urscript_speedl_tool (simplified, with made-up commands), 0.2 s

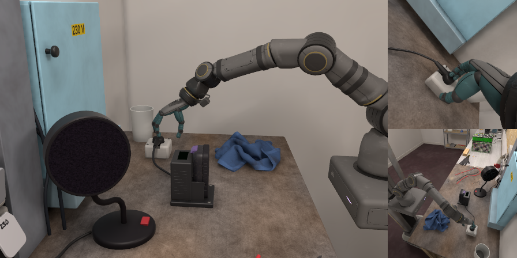R -74 377 1091, -8 100 0, -100 -8 -4, 47, tips 13 9 104, 18 69 106, 3 69 105. Camera 447, 0 31 95, 100 -1 0

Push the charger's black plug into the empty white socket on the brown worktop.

speedl(in_tool([0.000, -0.006, 0.050, 0.00, 0.00, 0.00]), a=5)
rq_move(108)
set_thumb([0.000, 0.000, 0.000])
set_index([0.000, 0.000, 0.000])
set_middle([0.000, 0.000, 0.000])
